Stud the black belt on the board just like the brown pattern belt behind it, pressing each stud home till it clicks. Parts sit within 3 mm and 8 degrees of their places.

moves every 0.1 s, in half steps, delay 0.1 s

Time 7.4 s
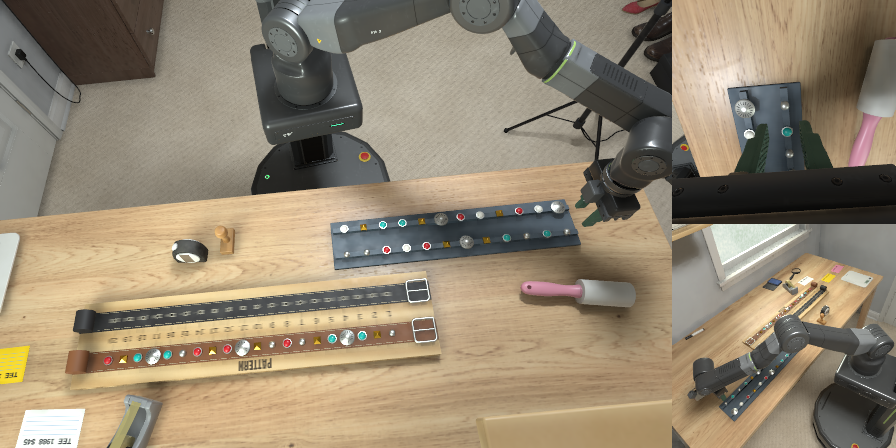C564 R620710347500600500509500400033e554616401

R498562498
R498544500
R498520502
R498504502
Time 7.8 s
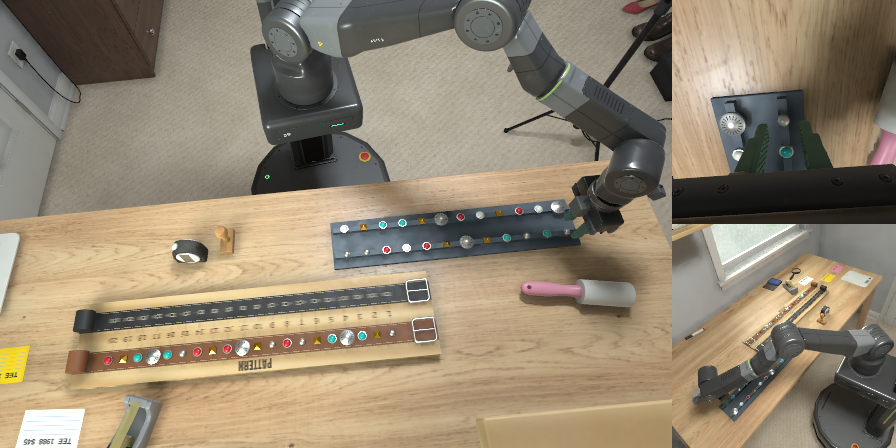C564 R620723347499600500509500400033e556622400

hold
hold
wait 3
R496496503
hold
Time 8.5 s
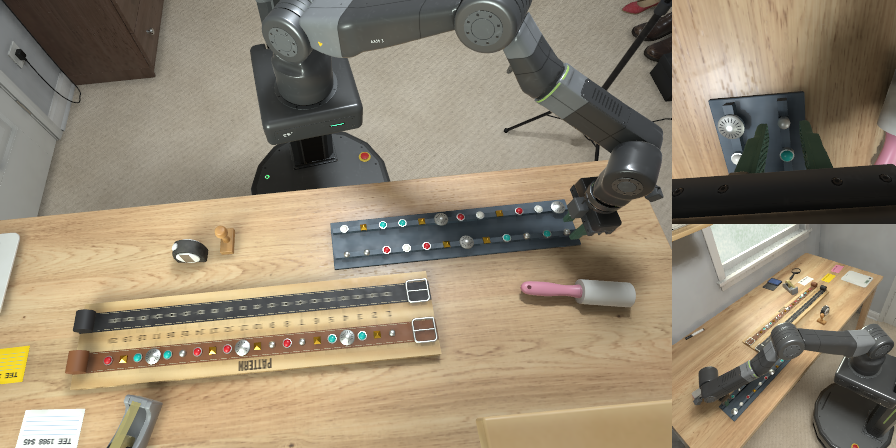C564 R620723347500600500509500400033e556621400

hold
hold
R498510500
R498524500
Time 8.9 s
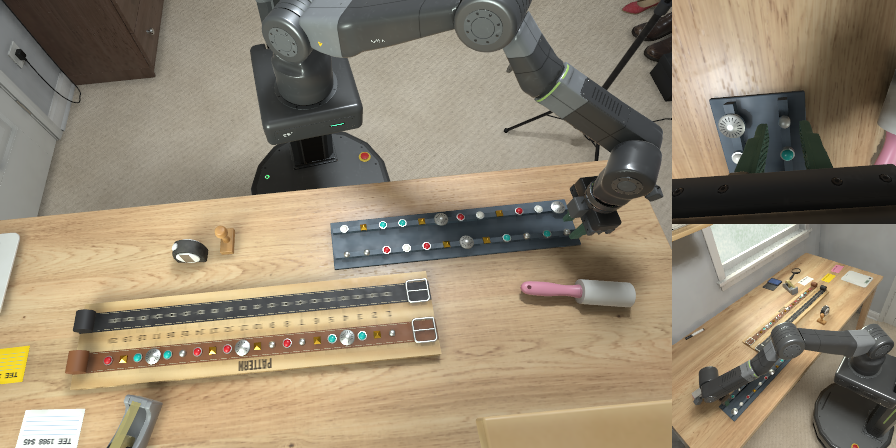C564 R620723347500600500509500400033e556622400

R498524500
R498514500
R498506500
hold
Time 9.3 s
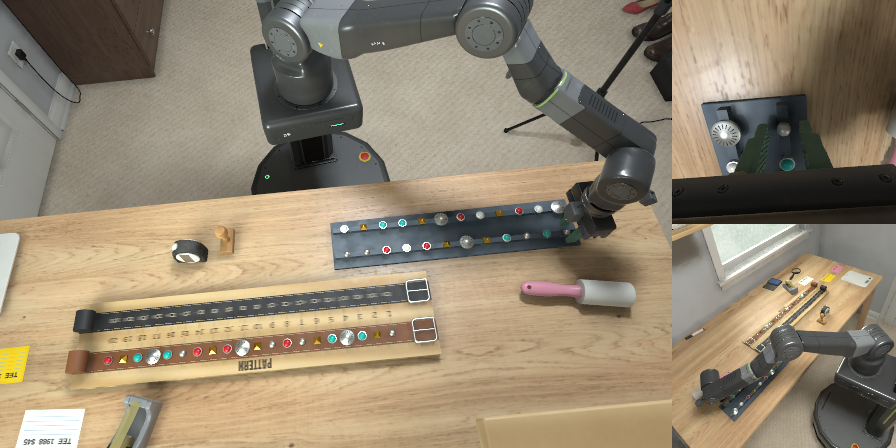C564 R620727347500600500509500400033e557624399

hold
R498496502500500498468
hold
hold
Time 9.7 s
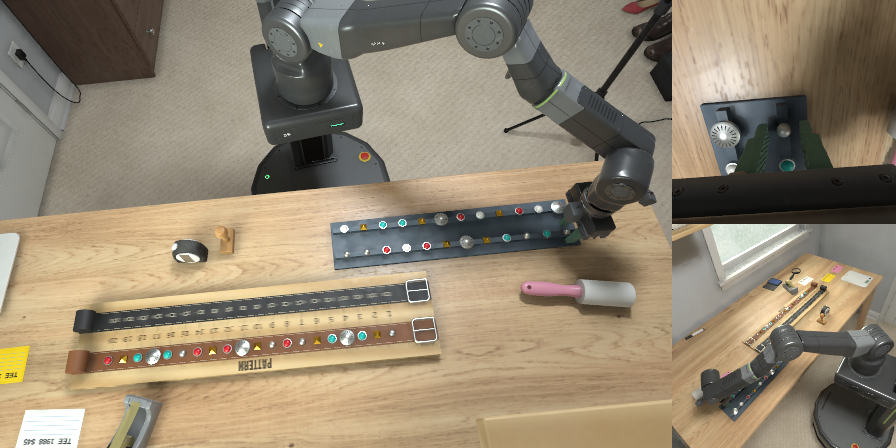C564 R620727347500600500509500400032e557624399

hold
hold
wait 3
R498482500
R494464501
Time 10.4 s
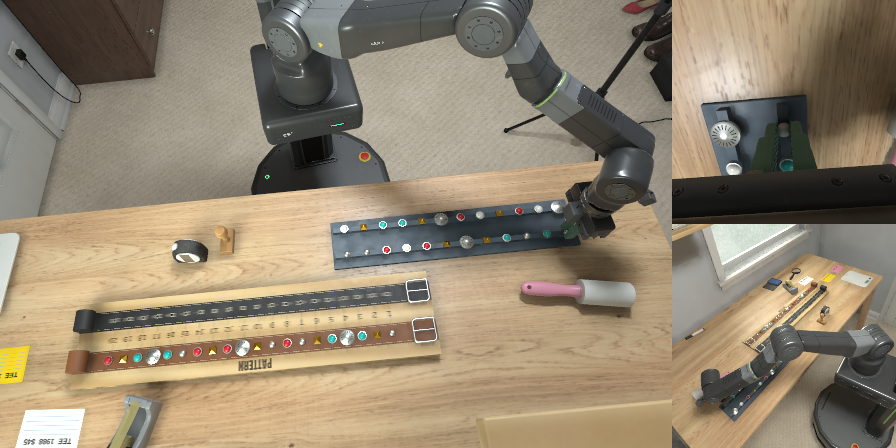C564 R620726347500600500509500400014e557623399

R479446496
R457440487
R429448476
R405464469
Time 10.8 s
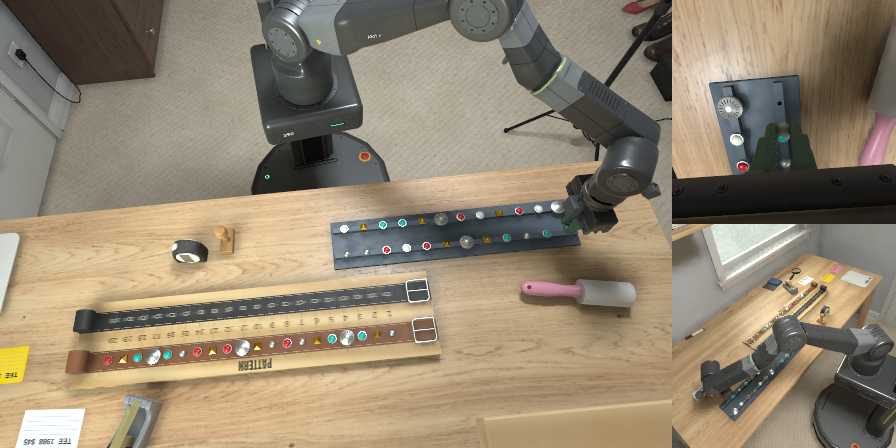C564 R611715344501600500509499400014e550612399

R392482465
R390492465
R388496465500500502500
R388496465
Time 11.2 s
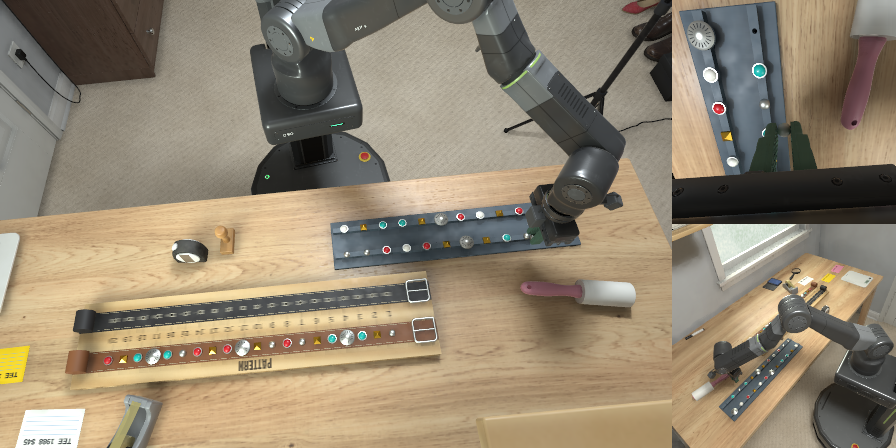C564 R588713336501600500509500400014e539600394

R390498465
R390498465
R390498463
R390498463
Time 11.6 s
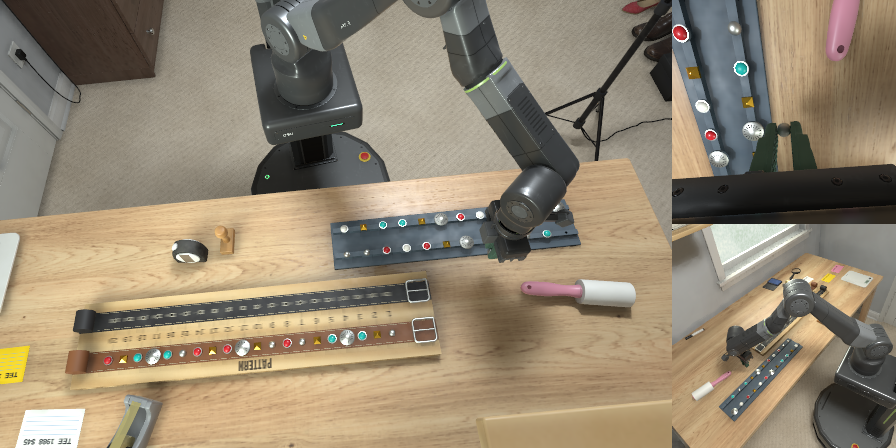C564 R565713328500600500509500400014e527594388

R390498465
R388498465
R388498464
R388498465
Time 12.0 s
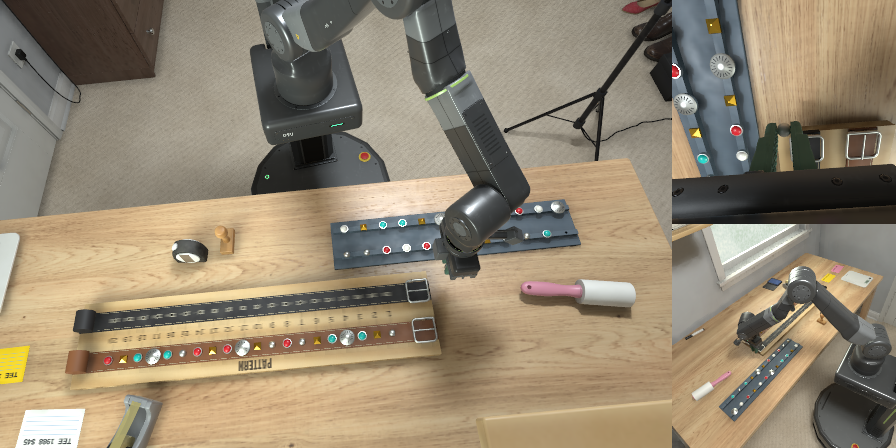C564 R541713320500600500509500400014e515590382

R390502465
R394504466
R413512471
R438518481
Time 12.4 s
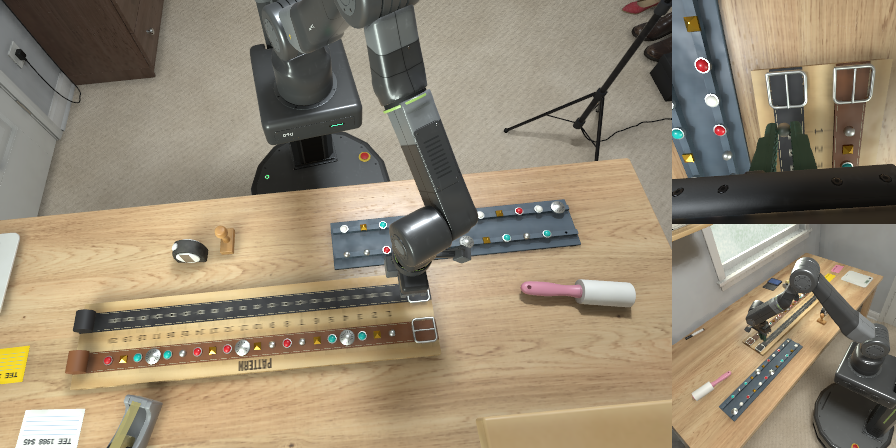C564 R520715313500600500509500400014e505590376

R468512492
R489502498
hold
hold
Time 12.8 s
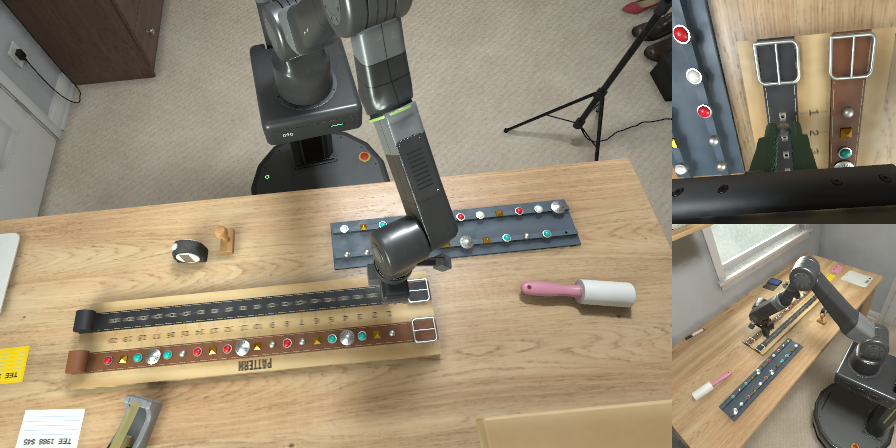C564 R515716311500600500509500400014e503591374

hold
R498500502
R498508502
R497522505
R497530505
R496528503
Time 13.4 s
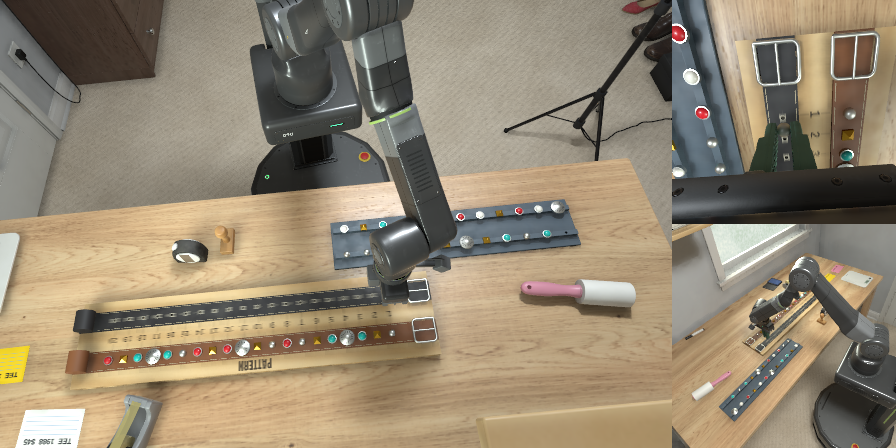C564 R515720312500600500509500400014e504593373

R498522500
R498516502
R500510502
R500506502
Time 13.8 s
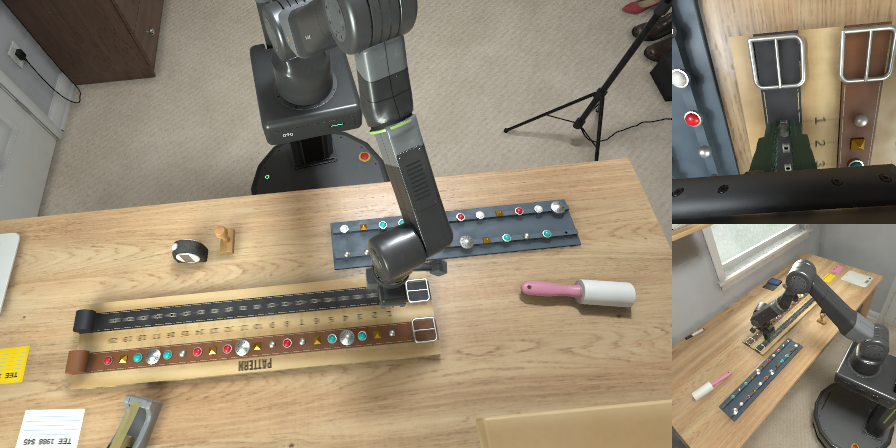C564 R515724312500600500509500400014e505595371

R500506500
R498506500
R498506502
R498504502
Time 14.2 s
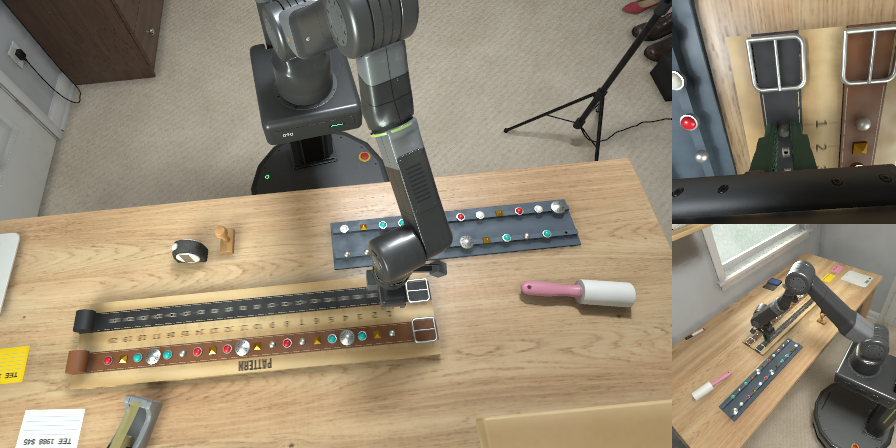C564 R515726312500600500509500400014e505596370

hold
hold
R498500500500500500514
R498496500500500500519
hold
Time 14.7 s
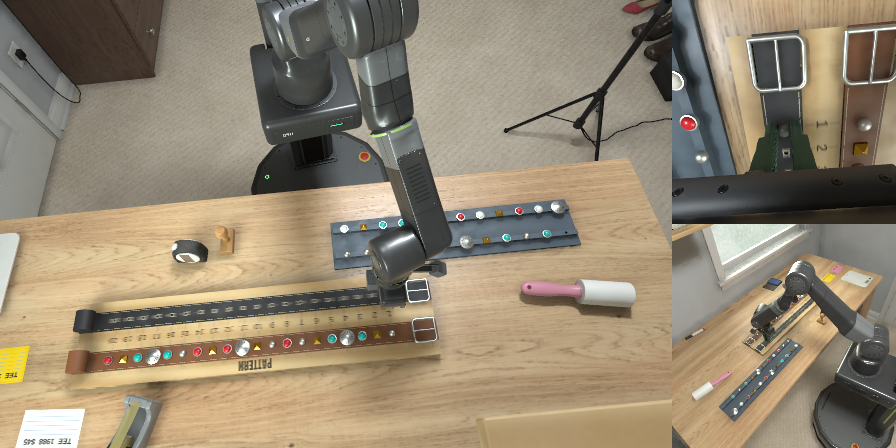C564 R515726312500600500509500400014e505596370

hold
hold
R498496502
R500484502
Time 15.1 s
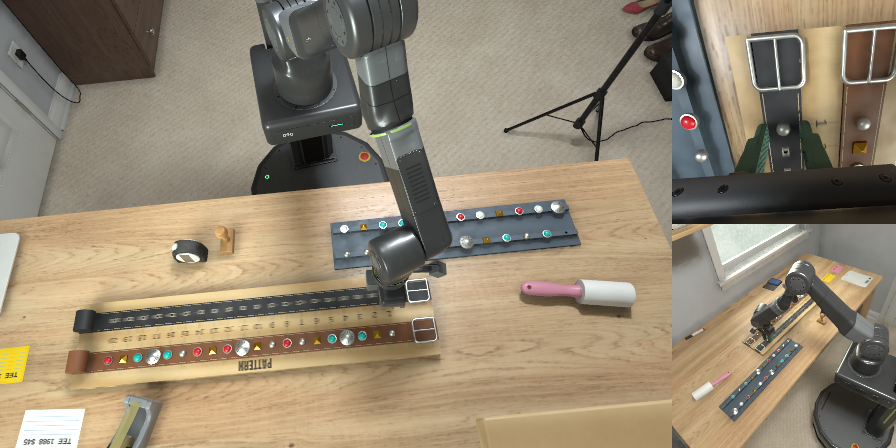C564 R515725312500600500509500400033e505596371

R503468504
R515452514
R533448525
R556458541
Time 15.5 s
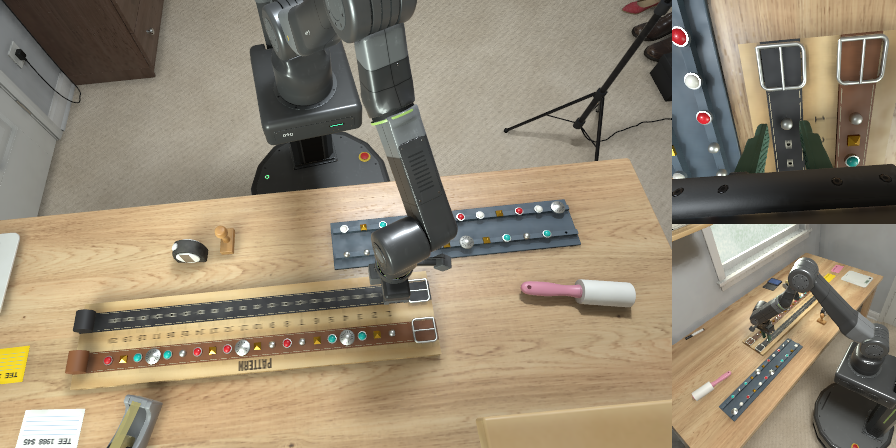C564 R519717314500600500509500400033e505590376

R573474554
R582486558
R582494558
R582498560
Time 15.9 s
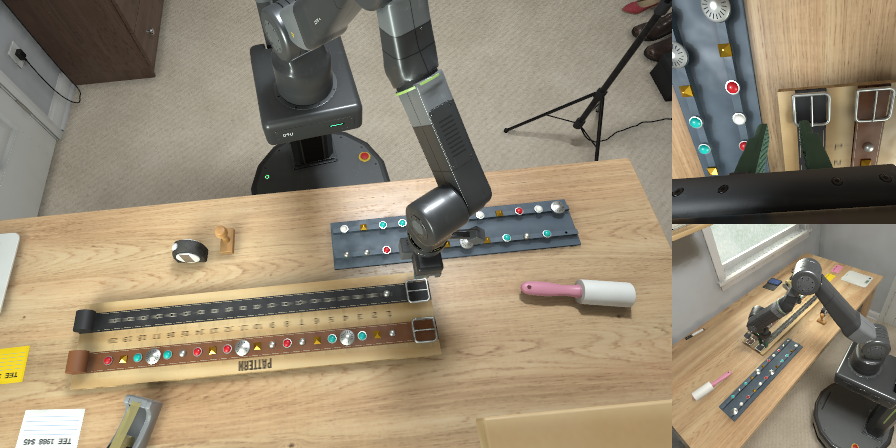C564 R535713326500600500509500400033e513587385

R582498560
R582498560
R582498558
R582498558
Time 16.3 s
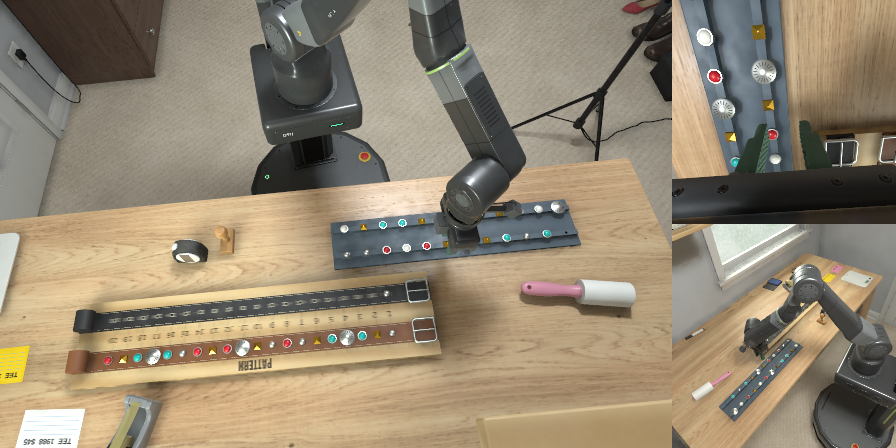C564 R553713339500600500509500400033e522586393

R582500560
R582502560
R582504558
R579512557
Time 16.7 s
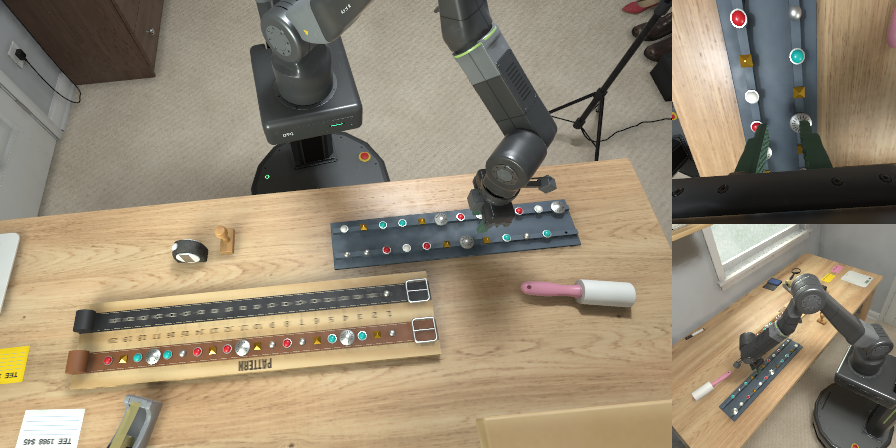C564 R571714351500600500509500400033e531588401

R575524553
R552538539
R529540523
R510526510
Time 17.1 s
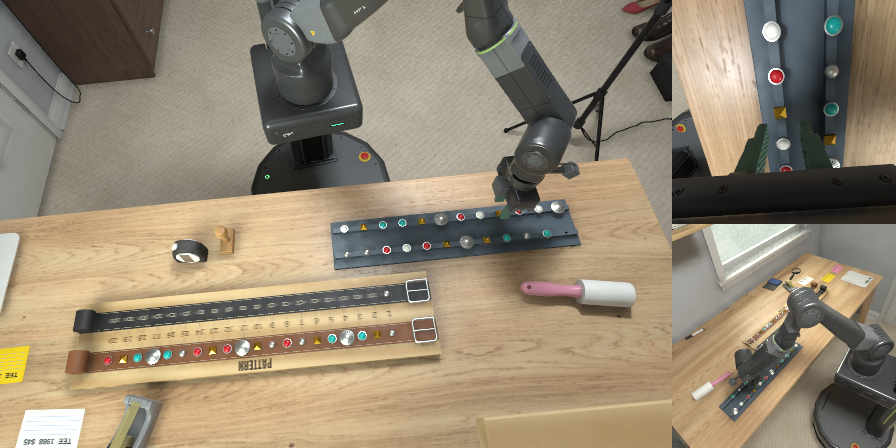C564 R583721360500600500509500400033e540594404

hold
R498498500
hold
R498500500
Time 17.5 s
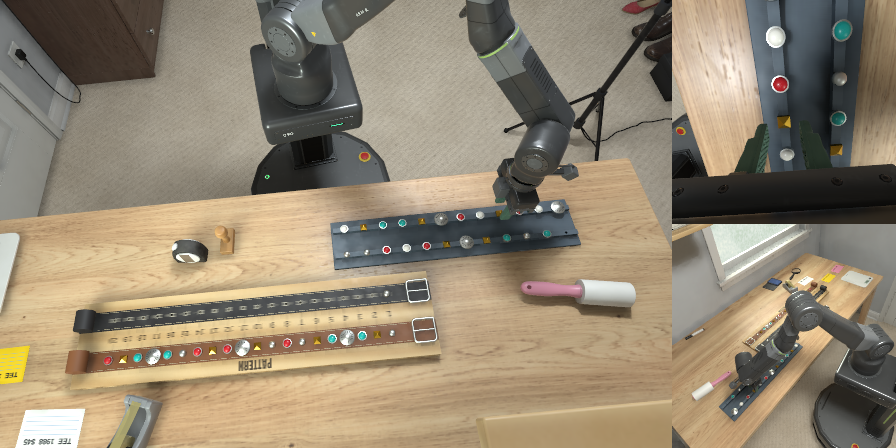C564 R584722360500600500509500400033e540595404

R498512500
R498524502
R498522502
R498514502
